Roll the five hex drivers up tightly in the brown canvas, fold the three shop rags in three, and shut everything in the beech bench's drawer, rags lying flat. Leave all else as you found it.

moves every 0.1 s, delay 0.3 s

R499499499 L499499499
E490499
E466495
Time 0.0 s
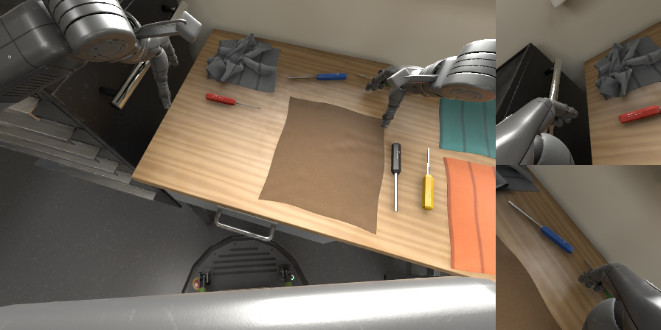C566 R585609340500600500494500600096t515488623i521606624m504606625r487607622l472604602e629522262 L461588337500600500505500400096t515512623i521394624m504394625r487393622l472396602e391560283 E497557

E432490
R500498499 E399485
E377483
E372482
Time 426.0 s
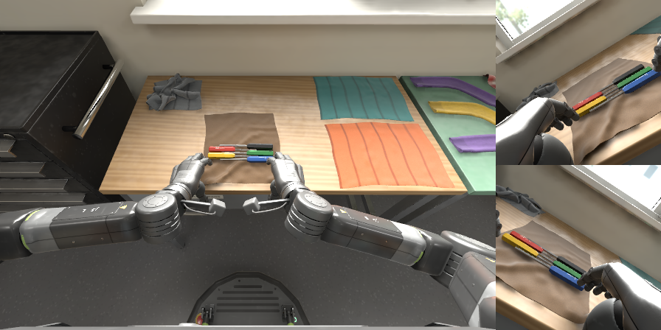C556 R518633325485593533500466594089t515495625i521599625m504599625r487600622l473596606e602609266 L473633324516593533500533406090t515506625i521401625m504401625r487400622l472400605e387591271 E500552

L500499500
hold
hold
hold
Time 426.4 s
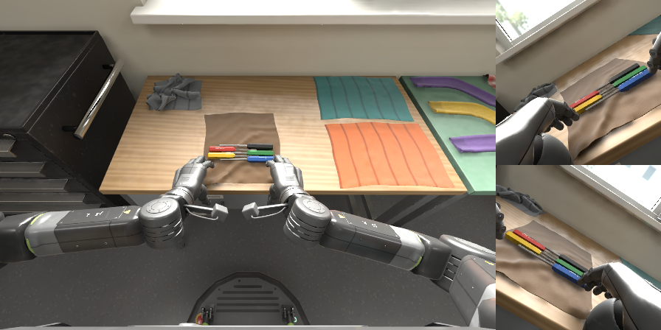C556 R518634324485593534500466594090t515494625i521599625m504599625r487600622l473596606e601610265 L474634323516593533499534406090t515506625i521401625m504401625r487400622l472400605e388592270 E500552

L500500500
hold
R500500501
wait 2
R501500499 L500501500
R501502498 L501502500
R501505497 L501504499e501500502
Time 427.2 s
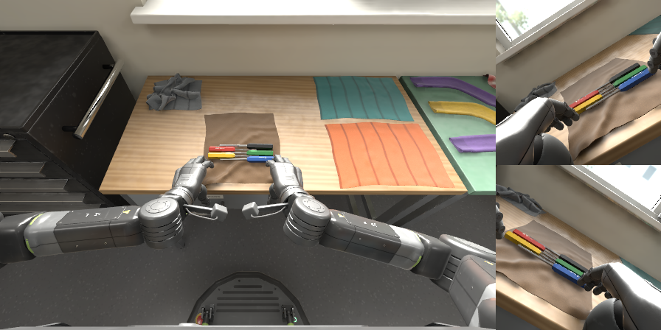C556 R518634324485593534500466594090t515494625i521599625m504599625r487600622l473596606e601610265 L474634323516593533499534406090t515506625i521401625m504401625r487400622l472400605e388592270 E500552

R500506497 L501506498
R500507497 L501507498
R500507497 L501507498
R500505498 L500505498
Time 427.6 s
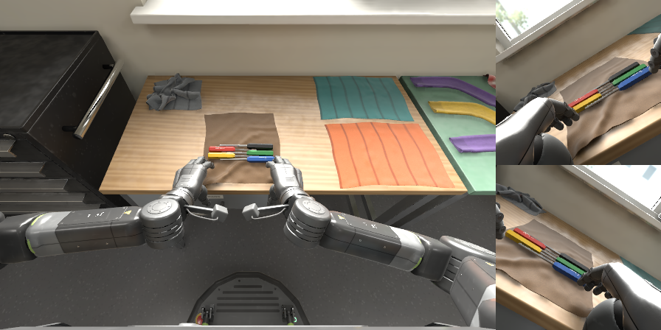C556 R518635323485593534500466594090t515494625i521599625m504599625r487600622l473596606e602610264 L474635323516593533499534406090t515506625i521401625m504401625r487400622l472400605e388592270 E500552

R500503498 L500503499
R500501499
hold
hold
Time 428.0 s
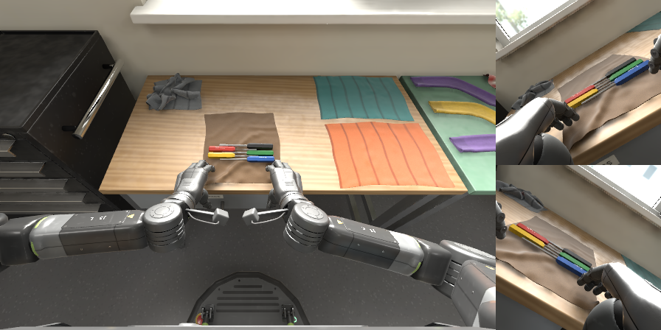C556 R518638322485593534500466594090t515494625i521599625m504599625r487600622l473596606e602611263 L474638322516593533499534406090t515506625i521401625m504401625r487400622l472400605e388593270 E500552

L500500500
R500501500
L500501500
R500502500 L501501500
R500501500 L501501499
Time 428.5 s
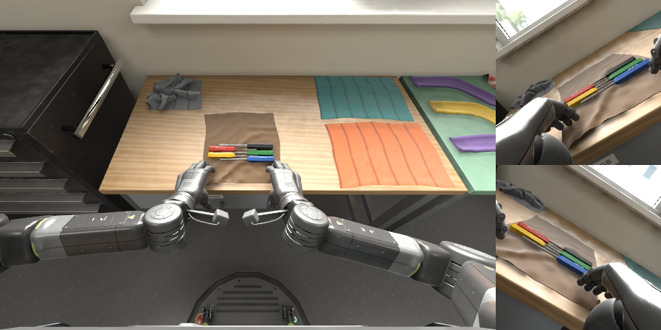C556 R518638322485593534500466594090t515494625i521599625m504599625r487600622l473596606e602611262 L474639322516593533499534406090t515506625i521401625m504401625r487400622l472400605e388593269 E500552

hold
hold
hold
R500500499 L500500499
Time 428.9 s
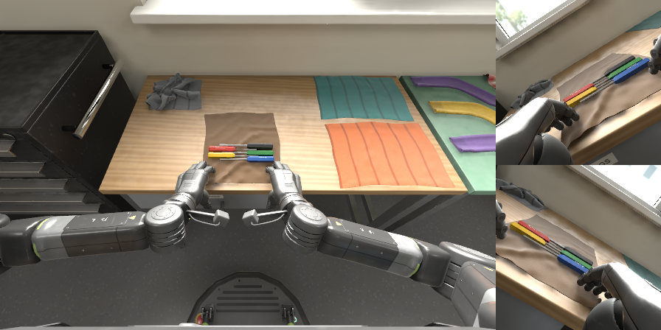C556 R518639322485593534500466594090t515494625i521599625m504599625r487600622l473596606e602611262 L474639322516593533499534406090t515506625i521401625m504401625r487400622l472400605e389594269 E500552

R500500497 L500501498
R500501495 L500501495
R500502492 L500501492
R500502489 L500501490
R501502488 L500501489m500502500
R501502487m500497500 L500501488m500503500
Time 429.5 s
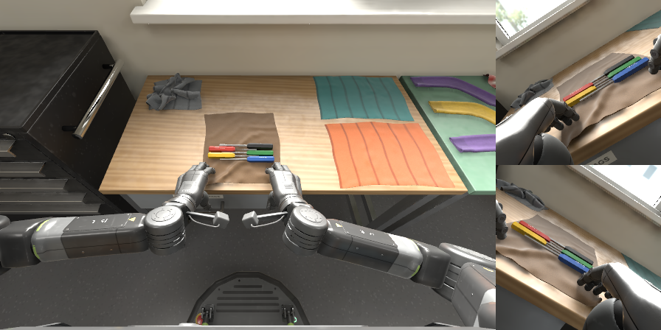C556 R517639321485593534500466594091t515494625i521599625m504600625r487600622l473596606e602612261 L474639321516593533499534406090t515506625i521401625m504399625r487400622l472400605e388594269 E500552

R501502487m500496500 L500501488
R501501487 L500501489m499504501
R501501488m500495501 L500501490
R500502490m500495501r500498500 L500501491m499505501
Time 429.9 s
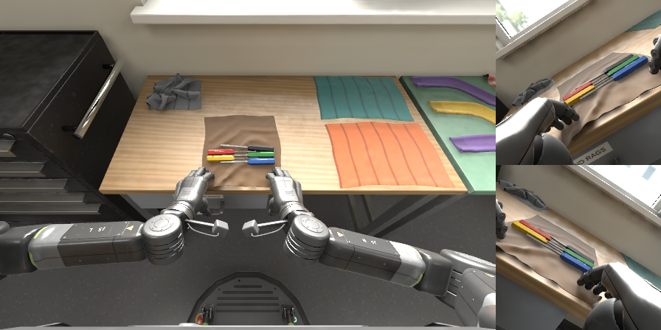C556 R518640316485593535500465594092t515494625i521599625m504602625r487601621l473596606e602613258 L474640316516593534499534406091t515506625i521401625m504399625r487400622l472400605e388595266 E500552

R500502493m499494501 L500501494
L500501497m500506500
Rm499493501 Lm500506500
R501502499 Lm500506500
